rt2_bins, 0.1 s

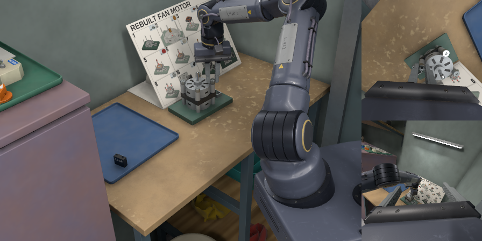R 349 -122 489, 55 83 -7, 78 -48 39, 110. L 555 203 114, 0 0 -100, 18 98 0, 16. Base. Camera -668 588 857, 80 -18 -58, -25 -97 -5

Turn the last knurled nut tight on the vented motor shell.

0 128 128 128 128 128 128 0 128 128 128 128 128 88 231 128 128 128
